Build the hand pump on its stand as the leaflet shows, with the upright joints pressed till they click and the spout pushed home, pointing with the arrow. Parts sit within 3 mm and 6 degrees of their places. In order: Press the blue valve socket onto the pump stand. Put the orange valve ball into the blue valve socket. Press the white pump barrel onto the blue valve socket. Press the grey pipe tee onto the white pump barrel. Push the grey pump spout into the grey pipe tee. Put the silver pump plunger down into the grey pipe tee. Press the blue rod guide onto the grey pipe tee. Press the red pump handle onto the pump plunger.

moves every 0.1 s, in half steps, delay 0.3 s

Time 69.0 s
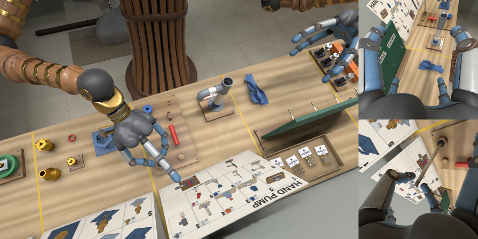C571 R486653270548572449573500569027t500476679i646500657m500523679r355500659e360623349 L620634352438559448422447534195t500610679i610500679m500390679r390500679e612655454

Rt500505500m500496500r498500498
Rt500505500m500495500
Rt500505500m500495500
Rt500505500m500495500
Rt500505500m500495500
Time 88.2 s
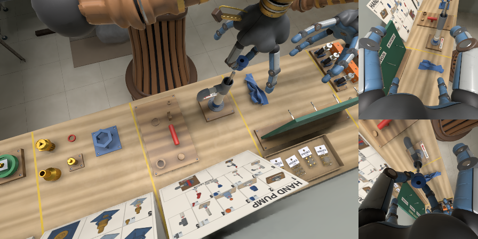C571 R551618338499600500580501560034t500473678i615500677m500527678r384500677e448566328 L620634353438559448422447534195t500610679i610500679m500390679r390500679e612656454

R498514504
R498514504
R497516503
R496518501e503506500
R496524501e503506500
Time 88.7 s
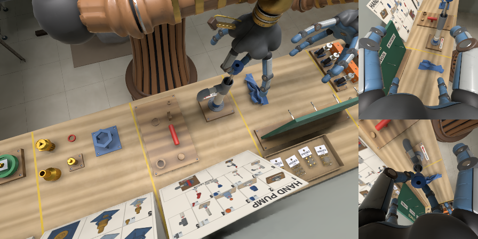C571 R549624338499600500580501560034t500473678i615500677m500527678r384500677e447570327 L620634352438559448422447534195t500610679i610500679m500390679r390500679e612656454

R496530501
R494532499
R494532499
R496526501
R496518501
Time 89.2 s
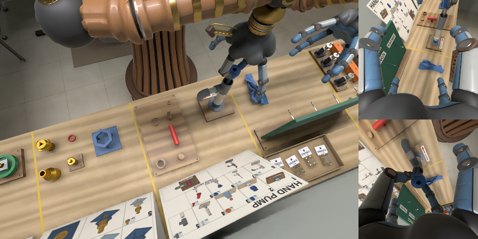C571 R549631338499600500580501560034t500473678i615500677m500527678r384500677e446573327 L620634353438559448422447534195t500610679i610500679m500390679r390500679e612656454

R496508501
hold
hold
hold
R497500503501500502500
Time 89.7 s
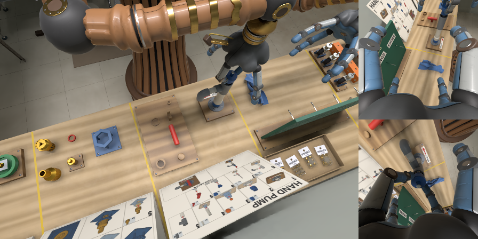C571 R548638337499600500580501560034t500473678i615500677m500527678r384500677e445577327 L620634352438559448422447534195t500610679i610500679m500390679r390500679e612656454

R498504504
R498508504
R498508501
R497508503
R497508503
R497508503
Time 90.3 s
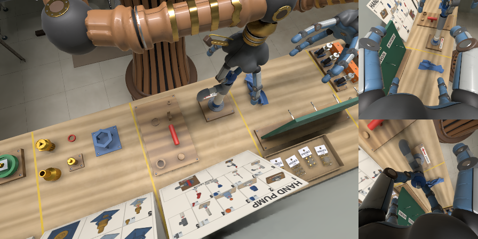C571 R548639338498600501580501560034t500473678i615500677m500527678r384500677e446578327 L620634353438559448422447534195t500610679i610500679m500390679r390500679e612656454

R497510503
R497512503
R498510501
R497508503
R497508503
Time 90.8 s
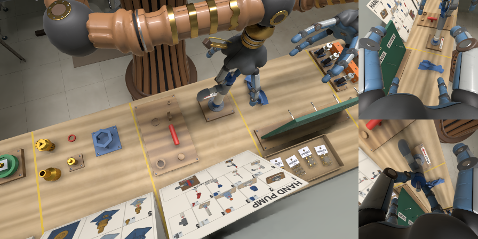C571 R548641337498600500580501560034t500473677i615500677m499527678r384500677e446579327 L620634353438559448422447534195t500610679i610500679m500390679r390500679e612656454

R497508503
R497510503e507500502
R497510503
R497514503
R497518503
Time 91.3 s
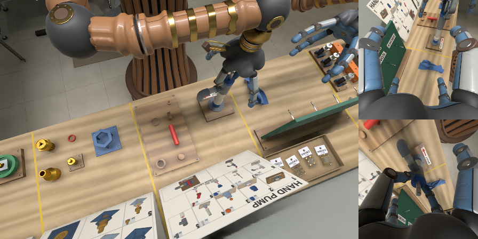C571 R548644337498600500580501560034t500473677i615500677m500527677r384500677e446581327 L620634353438559448422447534195t500610679i610500679m500390679r390500679e612656454

R497520503
R497516503
R498510504
R498506504
hold
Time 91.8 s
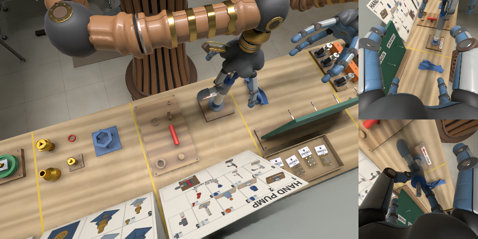C571 R548645337499600500580501560033t500474677i615500677m500527677r384500677e445581327 L620634353438559448422447534195t500610679i610500679m500390679r390500679e612655454

hold
R497498503
hold
Rm500460473
hold
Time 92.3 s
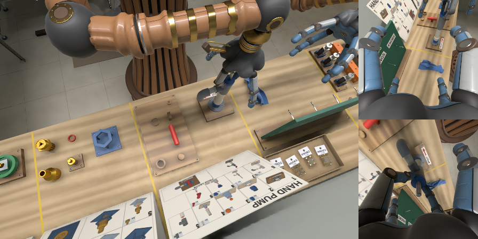C571 R549645337499600500580501560033t500474677i615500677m500527677r384500677e446581327 L620634352438559448422447534195t500610679i610500679m500390679r390500679e612655454

hold
R497498503
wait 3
R497500503t500519490m500472484
R497504503t500505498m500493497
R498508504t500499500m500501500
R498508504498500501500t500499500m500501500
R497508503t500498500m500502500
Rm500502500
Rt500494500i509500496m500507500r491500496
